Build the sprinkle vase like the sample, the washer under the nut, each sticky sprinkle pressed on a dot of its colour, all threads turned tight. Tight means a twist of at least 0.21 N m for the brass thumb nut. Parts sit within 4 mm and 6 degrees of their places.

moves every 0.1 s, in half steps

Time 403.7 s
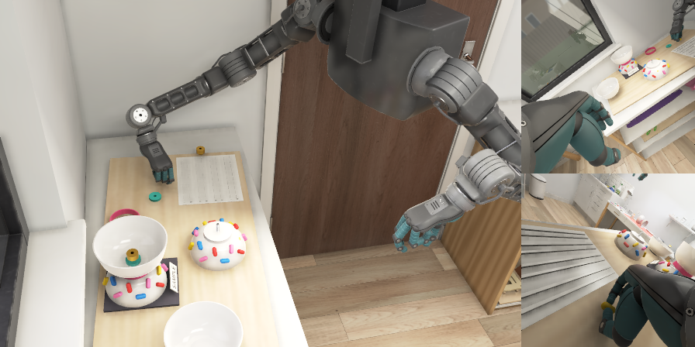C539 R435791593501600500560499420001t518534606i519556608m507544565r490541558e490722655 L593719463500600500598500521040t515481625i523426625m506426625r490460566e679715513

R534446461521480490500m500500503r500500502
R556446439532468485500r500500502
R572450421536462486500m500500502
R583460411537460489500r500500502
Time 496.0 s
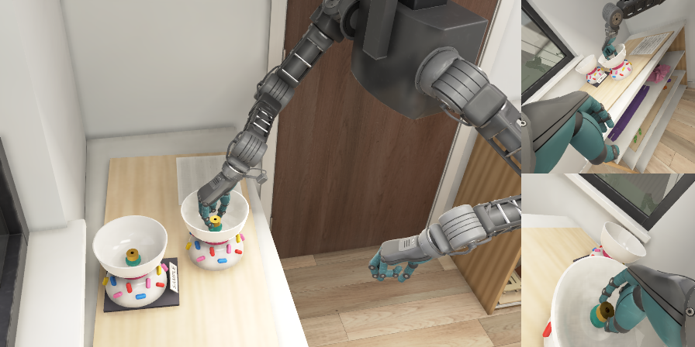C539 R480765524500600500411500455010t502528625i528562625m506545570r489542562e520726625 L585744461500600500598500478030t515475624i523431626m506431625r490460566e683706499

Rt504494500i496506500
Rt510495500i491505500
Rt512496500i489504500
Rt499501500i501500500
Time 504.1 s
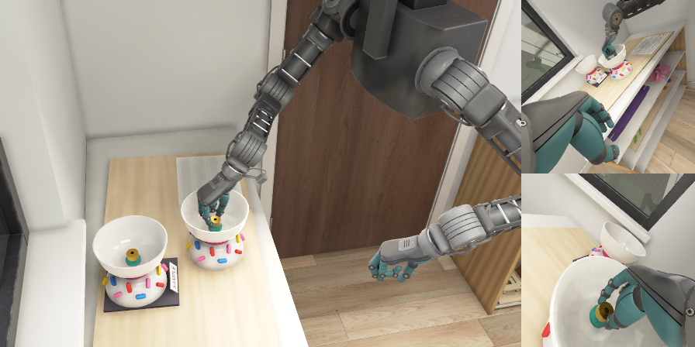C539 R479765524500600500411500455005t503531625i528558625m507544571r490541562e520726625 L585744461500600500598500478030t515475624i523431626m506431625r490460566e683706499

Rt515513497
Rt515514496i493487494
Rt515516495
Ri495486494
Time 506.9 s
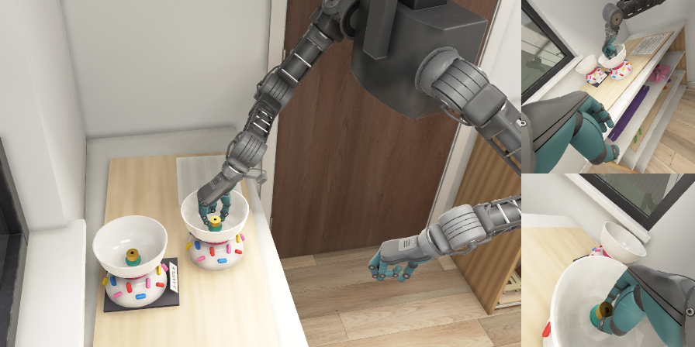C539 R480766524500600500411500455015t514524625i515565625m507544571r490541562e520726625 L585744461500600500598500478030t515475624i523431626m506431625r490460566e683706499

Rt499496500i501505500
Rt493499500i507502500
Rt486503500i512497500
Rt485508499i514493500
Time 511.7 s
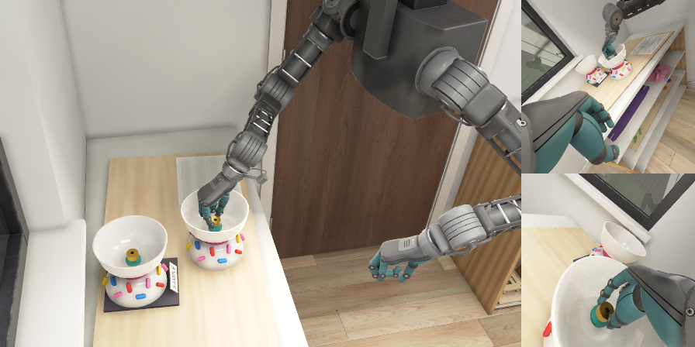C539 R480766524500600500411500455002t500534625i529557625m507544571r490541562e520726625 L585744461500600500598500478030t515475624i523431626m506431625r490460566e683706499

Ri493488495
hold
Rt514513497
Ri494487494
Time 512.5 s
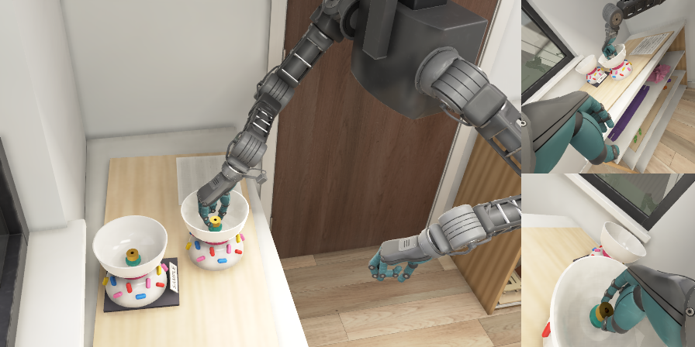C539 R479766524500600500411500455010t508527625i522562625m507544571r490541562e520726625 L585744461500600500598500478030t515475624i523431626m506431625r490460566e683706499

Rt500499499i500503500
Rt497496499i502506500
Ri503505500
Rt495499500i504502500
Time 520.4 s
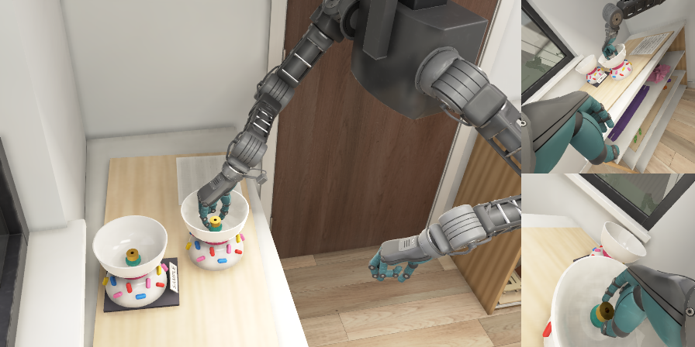C539 R480766524500600500411500455016t504524625i525566626m507545570r490541562e520726625 L585744461500600500598500478030t515475624i523431626m506431625r490460566e683706499

Rt495510500i506491499
Rt505513499i496488497
Rt513517498i491484495
Rt516511499
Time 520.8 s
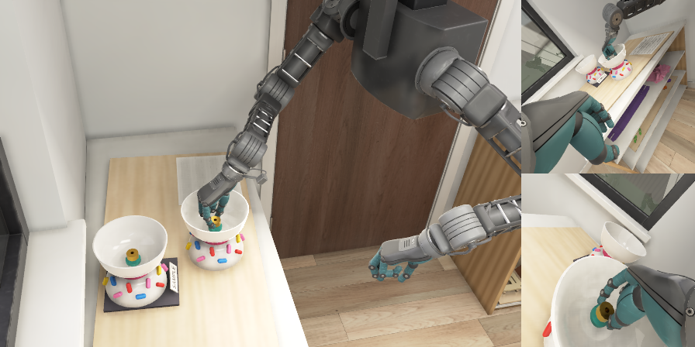C539 R480766524500600500411500455003t500533625i530557625m507545570r490541562e520726625 L585744461500600500598500478030t515475624i523431626m506431625r490460566e683706499

Ri493487495
Rt515511498i492487494
Rt515513497
Rt515514496i493486493
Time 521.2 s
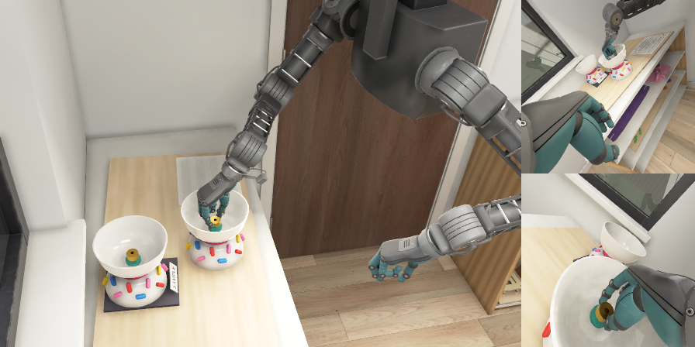C539 R479766524500600500411500455007t503530625i526559626m507545570r490541562e520726625 L585744461500600500598500478030t515475624i523431626m506431625r490460566e683706499

Rt515516495i494485493
Rt515517494i494485493
Rt514519494i495484493
hold
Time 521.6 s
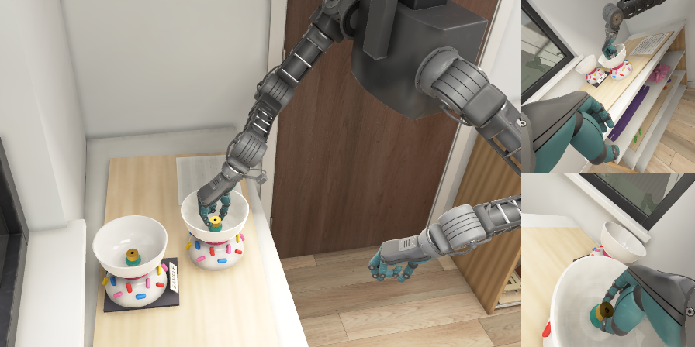C539 R479766524500600500411500455013t510526625i519563625m507545570r490541562e520726625 L585744461500600500598500478030t515475624i523431626m506431625r490460566e683706499

Rt504501500i496501500
Rt502499499i498503500
Rt501496499i499504500
Rt499497500i502503500
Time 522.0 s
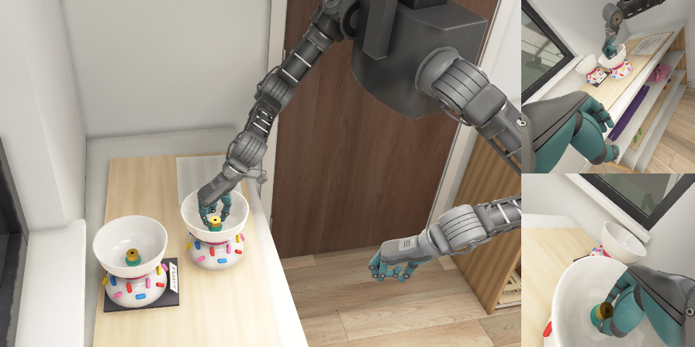C539 R480766524500600500411500455017t514524624i516567625m507545570r490541562e520726625 L585744461500600500598500478030t515475624i523431626m506431625r490460566e683706499

Rt492500500i507501500
Rt486504500i512496500
Rt485508500i513493500
Rt491509500i508492500
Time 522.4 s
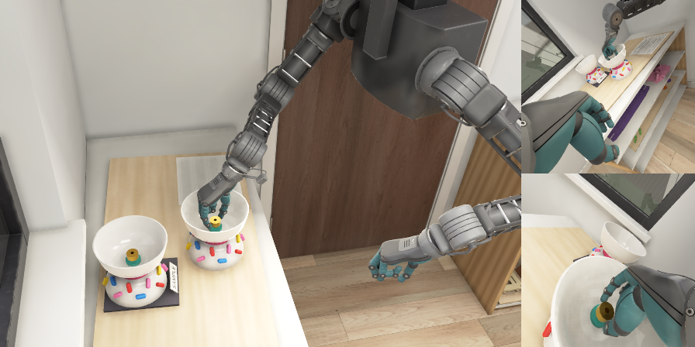C539 R480766524500600500411500455016t503524625i526566626m507545570r490541562e520726625 L585744461500600500598500478030t515475624i523431626m506431625r490460566e683706499

Rt501512499i500490498
Rt511515499i493485496
Rt514516498i491483494
Rt516510499i493487495
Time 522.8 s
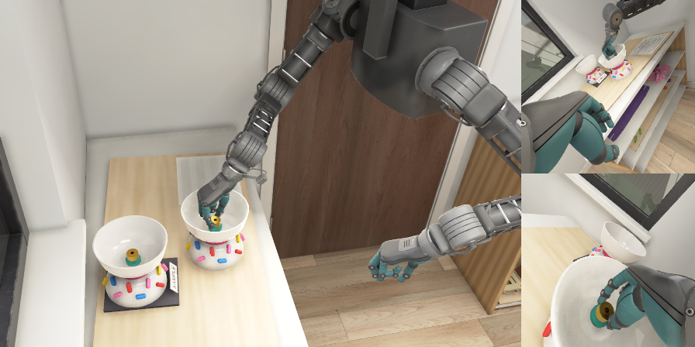C539 R480766524500600500411500455003t500533625i529558625m507545570r490541562e520726625 L585744461500600500598500478030t515475624i523431626m506431625r490460566e683706499

hold
Rt516511498i493487494
Rt515513497
Rt516515496i493486493
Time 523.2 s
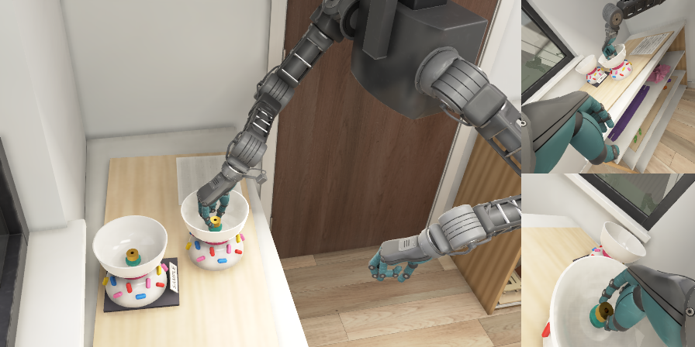C539 R479766524500600500411500455008t503529625i526560626m507545570r490541562e520726625 L585744461500600500598500478030t515475624i523431626m506431625r490460566e683706499

Rt516516495i494485493
Rt515518494i494484493
hold
Rt511520494
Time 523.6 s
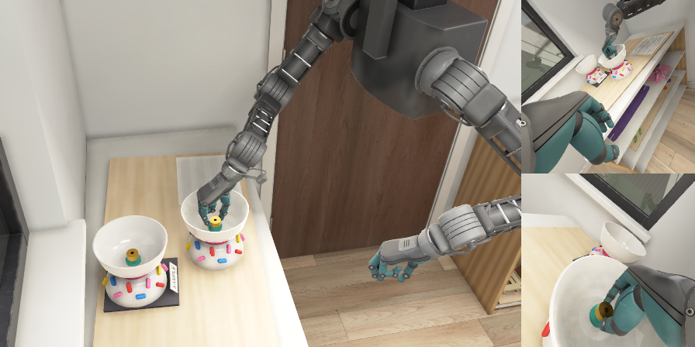C539 R479766524500600500411500455013t511526625i517563625m507545570r490541562e520726625 L585744461500600500598500478030t515475624i523431626m506431625r490460566e683706499

Rt503500500i498502500
Rt501497499i499505500
Rt500497499i500505500
Rt495499500i505502500
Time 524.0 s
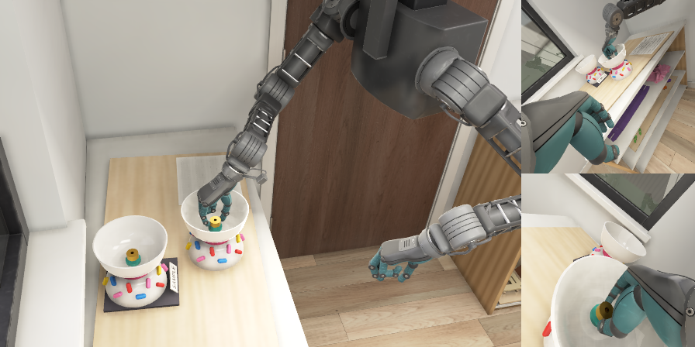C539 R480766524500600500411500455017t513523625i515567625m507545570r490541562e520726625 L585744461500600500598500478030t515475624i523431626m506431625r490460566e683706499

Rt489502500i511498500
Rt485506500i514494500
Rt488508500i512492500
Rt497510500i504491499
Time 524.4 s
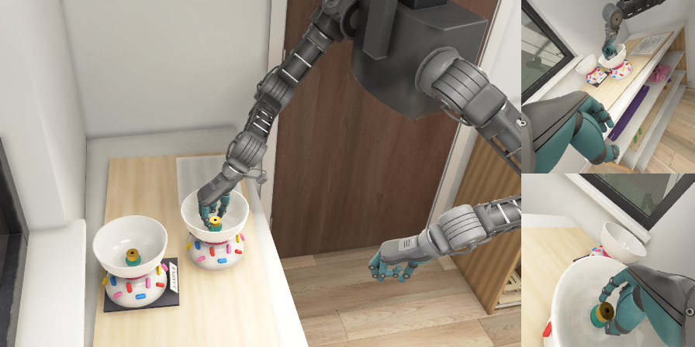C539 R480766524500600500411500455012t498527625i530563626m507545570r490541562e520726625 L585744461500600500598500478030t515475624i523431626m506431625r490460566e683706499

Rt508514499i495487497
Rt514517498i491483494
Rt517511499i492486495
hold
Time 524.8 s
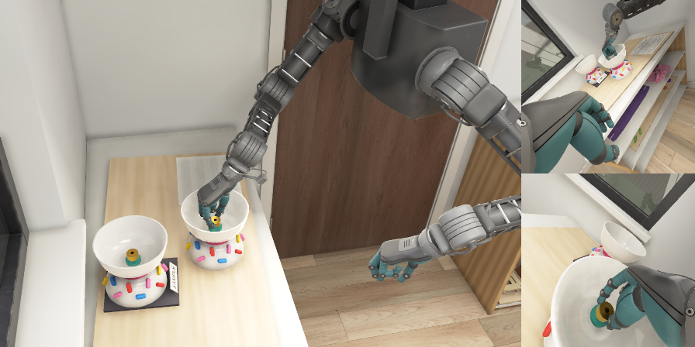C539 R480766524500600500411500455004t500533625i530558625m507545570r490541562e520726625 L585744461500600500598500478030t515475624i523431626m506431625r490460566e683706499

Rt516511498i492486494
Rt515513497i492486494
Rt514515496i492485493
Rt514516495i492485493
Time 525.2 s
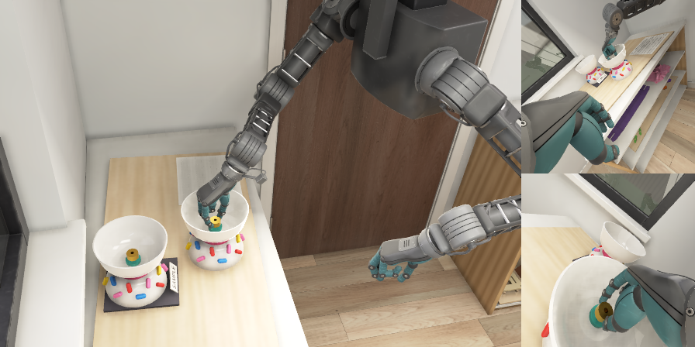C539 R479766524500600500411500455009t506528625i527560626m507545570r490541562e520726625 L585744461500600500598500478030t515475624i523431626m506431625r490460566e683706499

Rt513518494i493484493
hold
Rt510520494i498483494
Rt501501499i497501500
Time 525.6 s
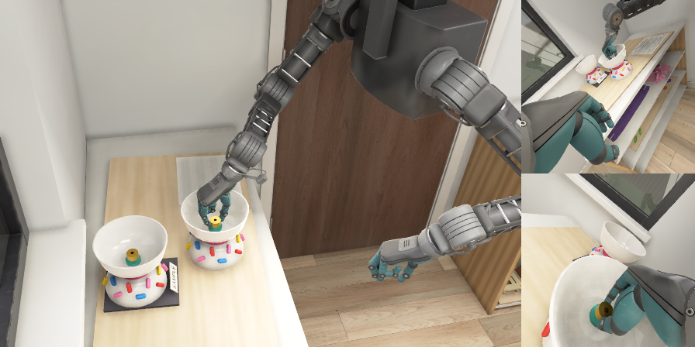C539 R479766524500600500411500455013t515526625i516563625m507545570r490541562e520726625 L585744461500600500598500478030t515475624i523431626m506431625r490460566e683706499

Rt500498499i499504500
Rt499496499i500505499
Rt497498500i503503500
Rt491500500i509500500
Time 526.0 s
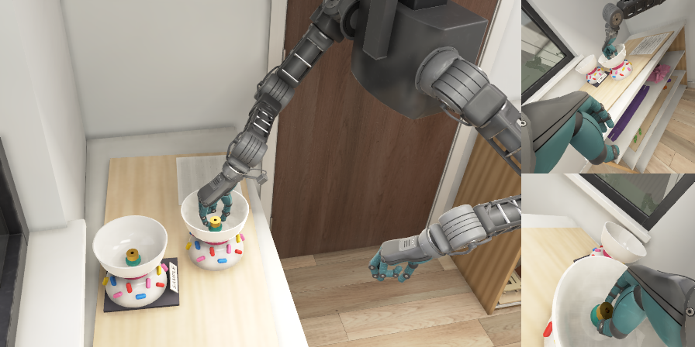C539 R480766524500600500411500455019t514523624i516568625m507545570r490541562e520726625 L585744461500600500598500478030t515475624i523431626m506431625r490460566e683706499

Rt486505500i514495500
Rt485508500i513492500
Rt493509500i507491500
Rt504512499i498489498
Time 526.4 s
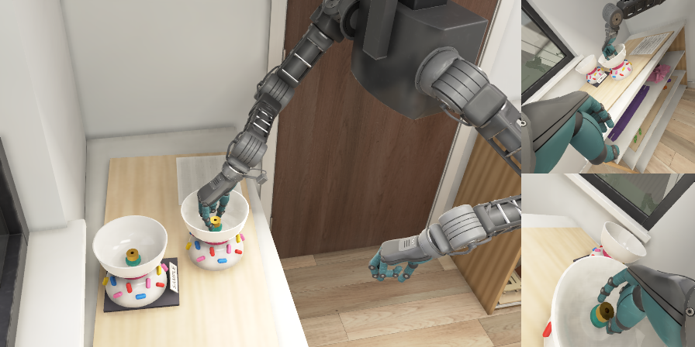C539 R480766524500600500411500455009t497529625i532561626m507545570r490541562e520726625 L585744461500600500598500478030t515475624i523431626m506431625r490460566e683706499

Rt512516498i491484495
Rt514516498i491484494
Rt515510499i493487495
hold
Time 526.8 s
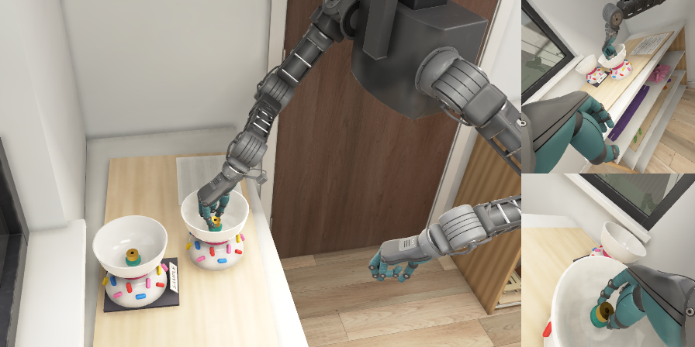C539 R480766524500600500411500455002t500533625i529557625m507545570r490541562e520726625 L585744461500600500598500478030t515475624i523431626m506431625r490460566e683706499

Rt515511498i492487494
Rt515513496i492487493
Rt515515495
Ri494485493
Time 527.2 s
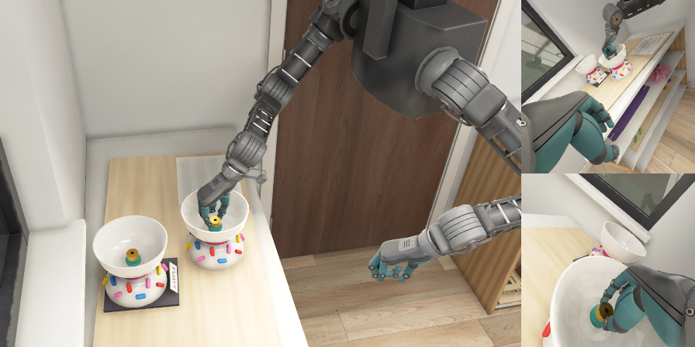C539 R479766524500600500411500455009t507528625i524561625m507545570r490541562e520726625 L585744461500600500598500478030t515475624i523431626m506431625r490460566e683706499

Rt513518494
R501500498t512519494i496483494
Ri499483494
Rt502499500i498503500
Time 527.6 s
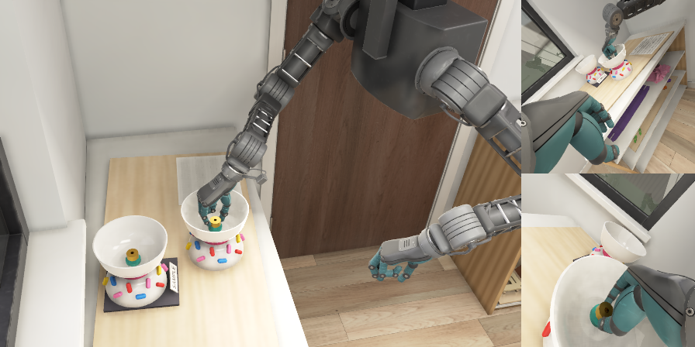C539 R479766524500600500411500455013t514526625i516563625m507545570r490541562e520726625 L585744461500600500598500478030t515475624i523431626m506431625r490460566e683706499

Rt500496499i500505500
Rt498496499i501505500
Rt493499500i506502500
Rt487503500i512497500
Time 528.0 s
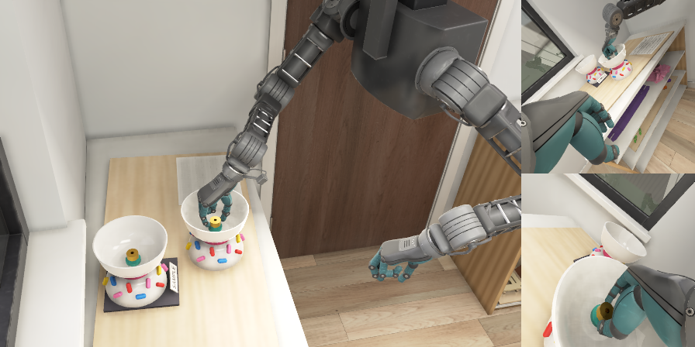C539 R480766523500600500411500455019t512522624i517568625m507545570r490541562e520726625 L585744461500600500598500478030t515475624i523431626m506431625r490460566e683706499

Rt485507500i514493500
Rt490509500i510492500
Rt499511500i502490499
Rt509514499i494486496
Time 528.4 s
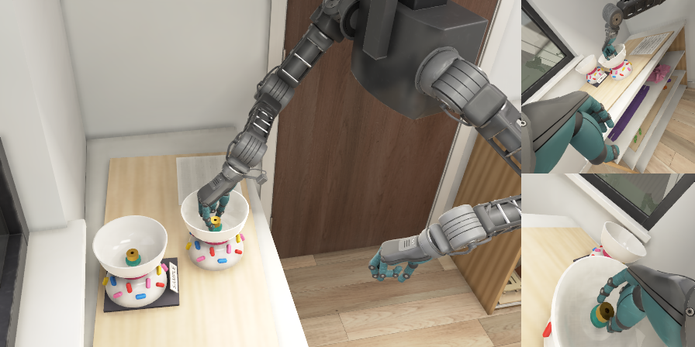C539 R480766524500600500411500455006t498531625i531559625m507545570r490541562e520726625 L585744461500600500598500478030t515475624i523431626m506431625r490460566e683706499

Rt514516498i491483494
Rt516511499i492487495
hold
Rt515511498i492487494
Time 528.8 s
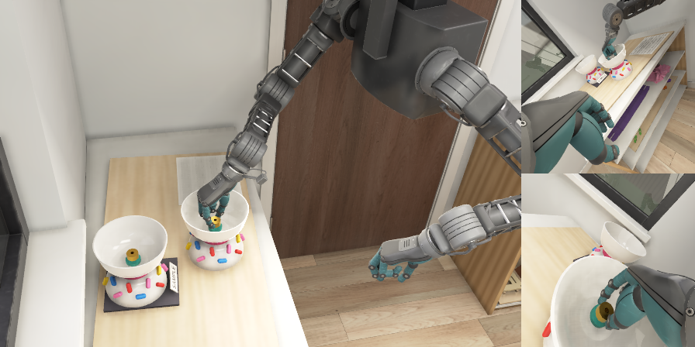C539 R479766524500600500411500455005t502531625i528558626m507545570r490541562e520726625 L585744461500600500598500478030t515475624i523431626m506431625r490460566e683706499

Rt515513497
Rt515515495i493486493
Rt515516495i494485493
Rt514518494i494485493
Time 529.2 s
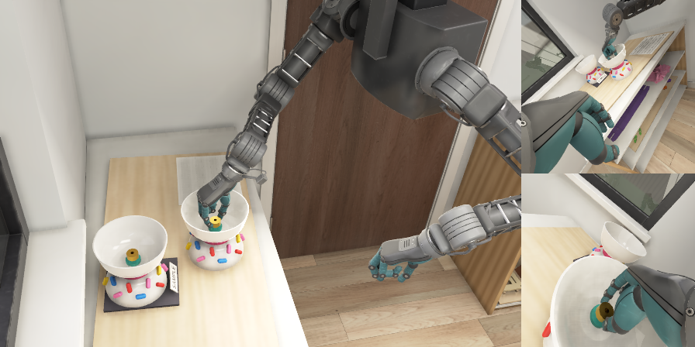C539 R479766524500600500411500455011t507527625i522562626m507545570r490541562e520726625 L585744461500600500598500478030t515475624i523431626m506431625r490460566e683706499

Rt513519494
Ri498483494
Rt503500500i498501500
Rt501498499i499504500
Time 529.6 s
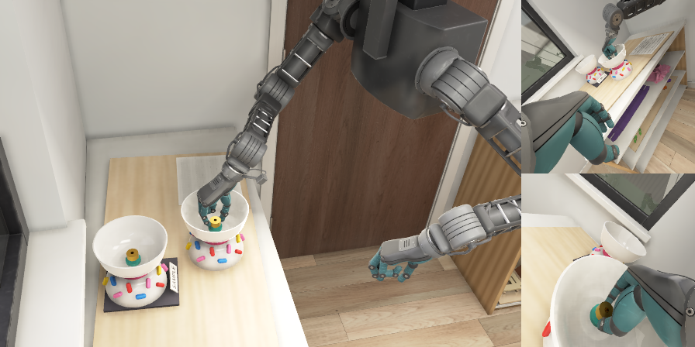C539 R479766524500600500411500455014t514525625i515564625m507545570r490541562e520726625 L585744461500600500598500478030t515475624i523431626m506431625r490460566e683706499

Rt500497500i500505500
Rt496499500i504503500
Rt490502500i510499500
Rt486506500i514494500
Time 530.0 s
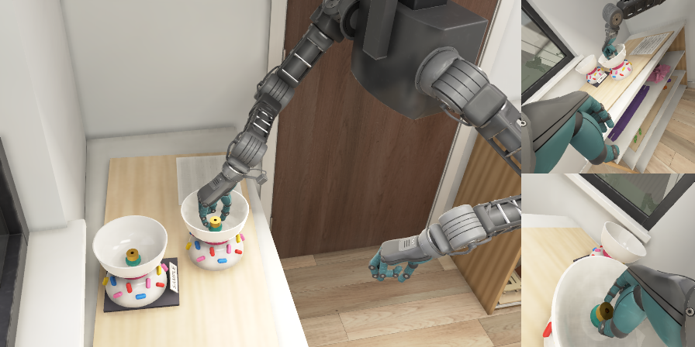C539 R480766524500600500411500455019t509523625i520568626m507545570r490541562e520726625 L585744461500600500598500478030t515475624i523431626m506431625r490460566e683706499

Rt487508500i513492500
Rt495509499i505491499
Rt505513499i496488497
Rt513516498i491484495
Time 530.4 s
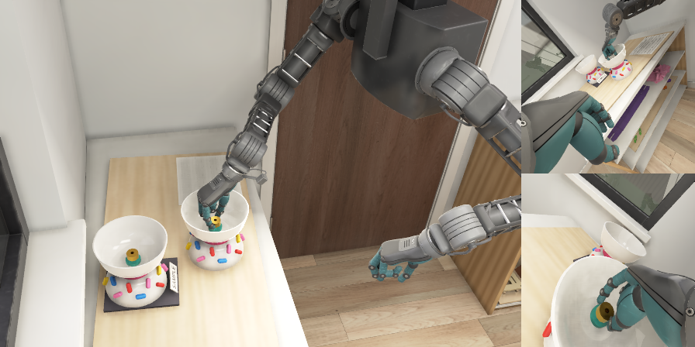C539 R480766524500600500411500455004t498532624i530558625m507545570r490541562e520726625 L585744461500600500598500478030t515475624i523431626m506431625r490460566e683706499

Rt517511499
hold
hold
hold
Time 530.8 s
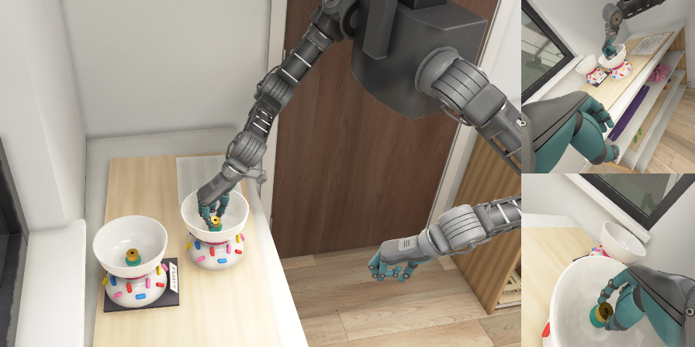C539 R479766524500600500411500455006t502530625i529558626m507545570r490541562e520726625 L585744461500600500598500478030t515475624i523431626m506431625r490460566e683706499

Ri493486494
Rt514513498
Ri493486494
Rt514515497
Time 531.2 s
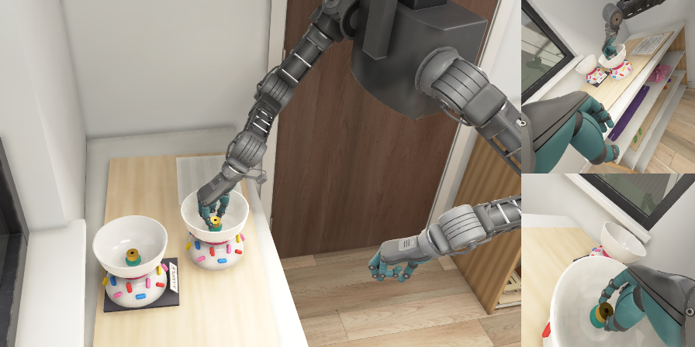C539 R479766524500600500411500455007t503529625i527559626m507545570r490541562e520726625 L585744461500600500598500478030t515475624i523431626m506431625r490460566e683706499

Ri494486494
Rt510519496i495484493
Rt506513497i497490495
Rt500503499i501499498
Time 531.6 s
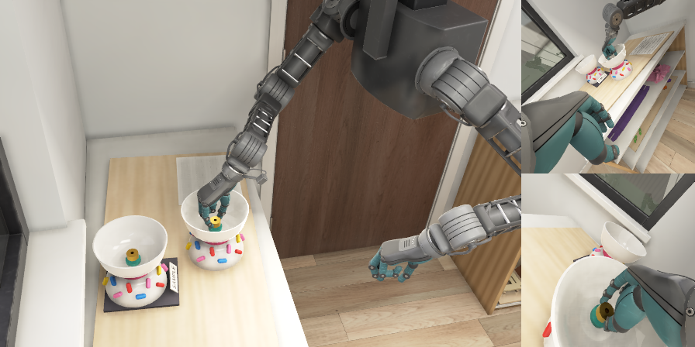C539 R480766524500600500411500455009t503529625i525561626m507545570r490541562e520726625 L585744461500600500598500478030t515475624i523431626m506431625r490460566e683706499

Rt498497500i503504500
Rt500496500i500504500
Rt505495500i496505500
R500500500t509496500i491504500
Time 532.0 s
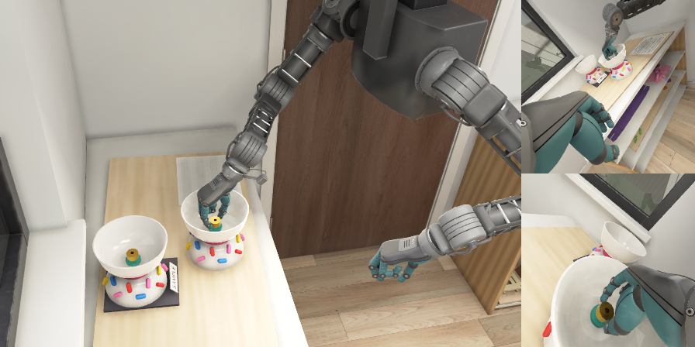C539 R480766524500600500411500455015t504525625i525566625m507545570r490541562e520726625 L585744461500600500598500478030t515475624i523431626m506431625r490460566e683706499

Rt510497500i490503500
Rt499501500i501500500
Rt502501500i498502500m499499503r500499502
Rt504500500i497502500m499499504r500499504
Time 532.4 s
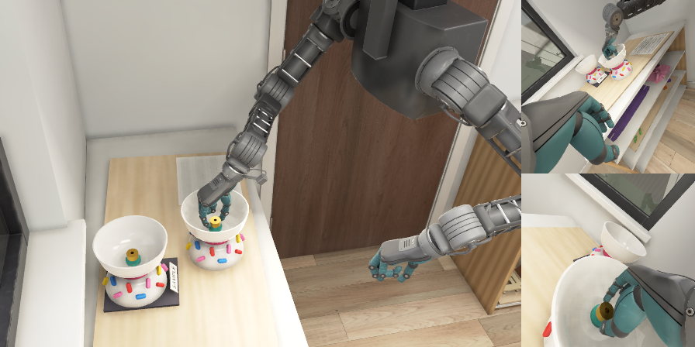C539 R480766524500600500411500455018t509523625i520568625m507545570r490541562e520726625 L585744461500600500598500478030t515475624i523431626m506431625r490460566e683706499

Ri496502501m499499504
Ri498501500
R502502501m500500501
R503502502
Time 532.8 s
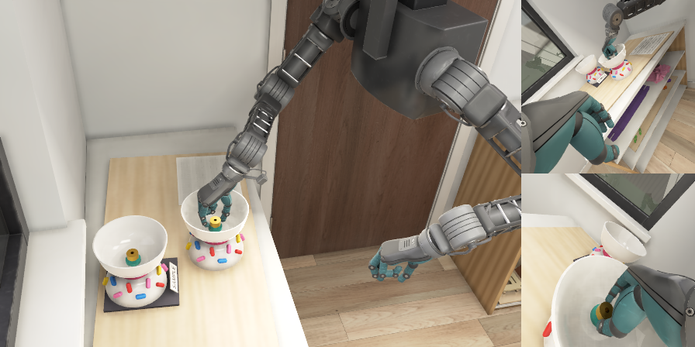C539 R480766524500600500411500455019t515523625i516570626m506544574r490540566e520726625 L585744461500600500598500478030t515475624i523431626m506431625r490460566e683706499

hold
hold
Rt500502500
Rt500506500i499496500
hold
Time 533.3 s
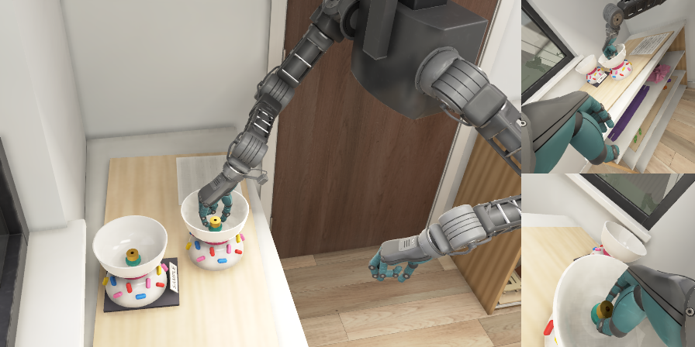C539 R480766524500600500411500455018t515524625i515570625m506544574r490540566e520726625 L585744461500600500598500478030t515475624i523431626m506431625r490460566e683706499

Rt500506500i500495500
Rt500503499i500498499
Rt501509497i501492498m500500498r500500498
Rt502515495i502486496m500500497r500500497
Rt502518494i503483495m500500497r500500497
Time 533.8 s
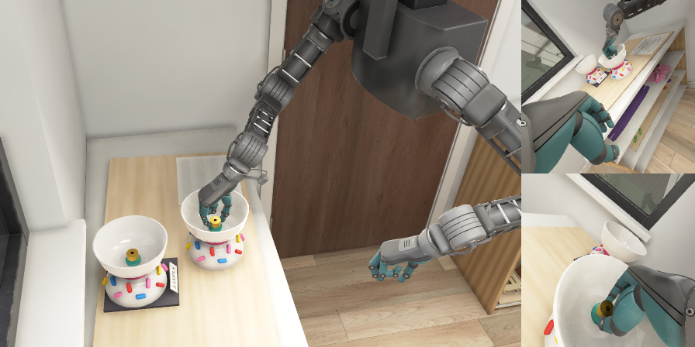C539 R480766524500600500411500455012t515528624i515567625m506544572r490541564e520726625 L585744461500600500598500478030t515475624i523431626m506431625r490460566e683706499

Rt502517495m500500497r500500497
Rm500500497r500500497
R499498497t502512497i501489497m500500497r500500497
Rt501507499i500494499m500500497r500500497
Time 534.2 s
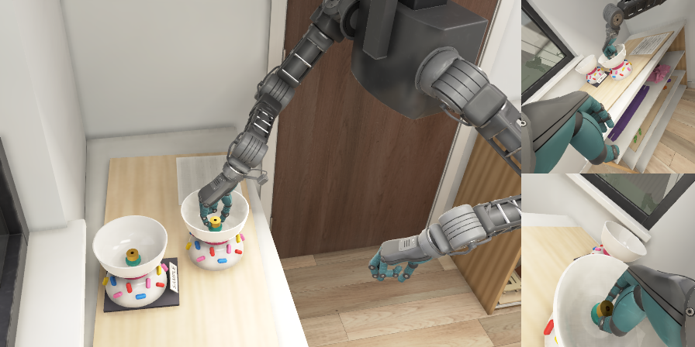C539 R480766524500600500411500455012t515528624i516567625m506544568r490541560e520726625 L585744461500600500598500478030t515475624i523431626m506431625r490460566e683706499

Rm500500497r500501497
Rm500500497
Rm500500497r500501498
Rt502509498m500501498r500501499
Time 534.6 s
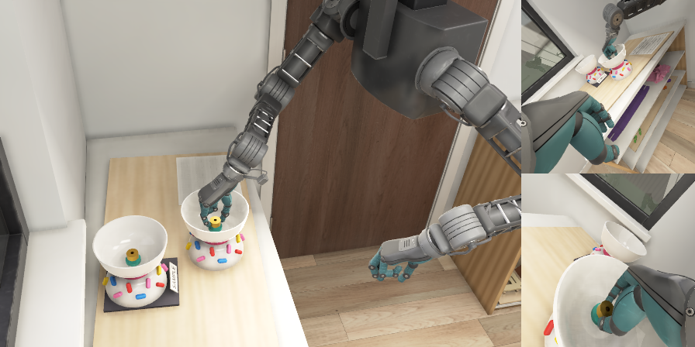C539 R480766524500600500411500455013t515527625i515567625m506544564r490542557e520726625 L585744461500600500598500478030t515475624i523431626m506431625r490460566e683706499

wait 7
Rt501515496i502485496m500500501r500500501
Rt500500499i500500499m500500502r500500502
Rt500495500i501505500m500500503r500499502
Rt495496500i505505500r500499502
Rt489500500i511501500m500500502r500499502
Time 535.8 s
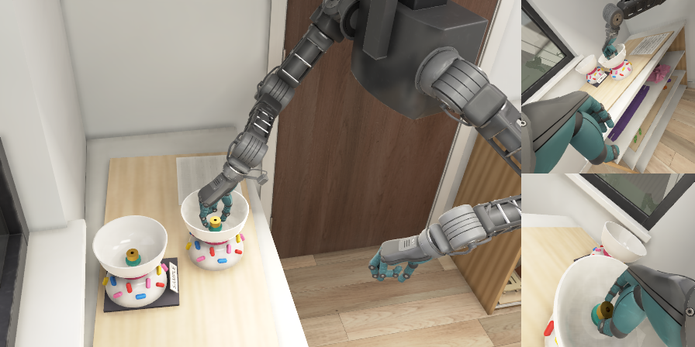C539 R480766524500600500411500455019t513524624i517571625m506545567r490541559e520726625 L585744461500600500598500478030t515475624i523431626m506431625r490460566e683706499

Rt484506500i514495500m500500502r500500502
Rt486508500i513492500r500500502
Rt495510500i505490500m500500502
Rt506514500i496487498r500500501
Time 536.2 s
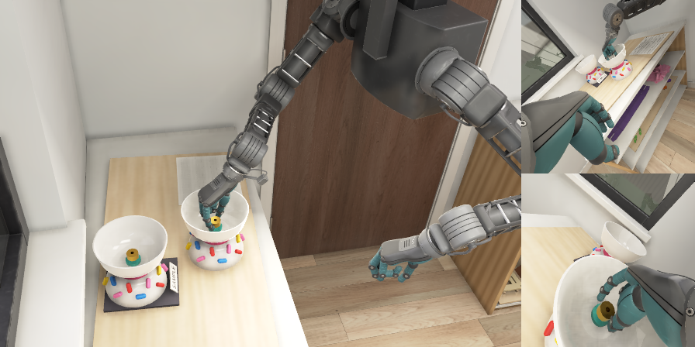C539 R480766524500600500411500455005t497532625i532561625m506545569r490541562e520726625 L585744461500600500598500478030t515475624i523431626m506431625r490460566e683706499

Rt514517498i491483495
Rt517511500i493488496r500500501
Rt516510499i493489496m500500501
Rt515510498i493489495
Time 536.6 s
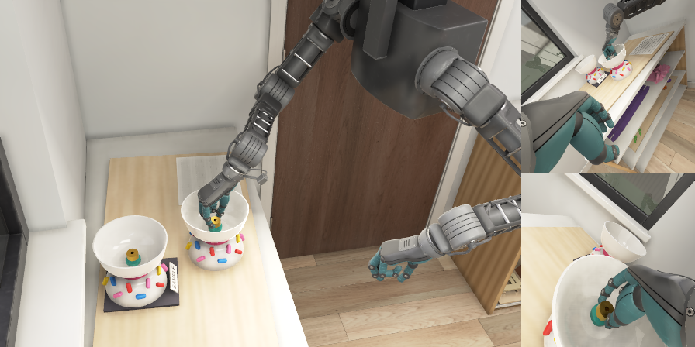C539 R480766524500600500411500455004t502533625i529560625m506545570r490541563e520726625 L585744461500600500598500478030t515475624i523431626m506431625r490460566e683706499

Rt514512497i493488495
Rt514514495i493488494
Rt514515495i492487494
Rt514516494i493486494
